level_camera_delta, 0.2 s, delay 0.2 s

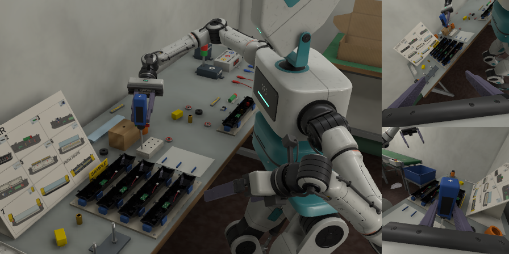R -157 851 1457, -7 43 -90, -100 0 8, 42. L 117 722 879, -53 67 53, 84 34 41, 128. Base. Camera 1009, 1 52 86, 100 -3 0

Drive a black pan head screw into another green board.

R500503501501500500490 L500500500 B500500500
